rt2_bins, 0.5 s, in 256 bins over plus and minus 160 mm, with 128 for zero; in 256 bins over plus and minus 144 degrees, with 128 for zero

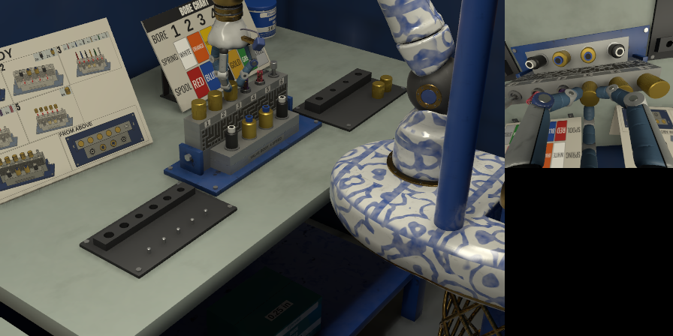R 523 37 172, 0 -1 -100, 61 79 -1, 24, tips 0 -19 146, 18 10 145, -17 10 146. Base. Camera -531 1280 938, 54 -67 -52, -78 -62 -1

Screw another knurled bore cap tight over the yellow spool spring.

0 128 128 128 128 128 76 240 128 128 128 128 128 128 128 128 128 128 128 128
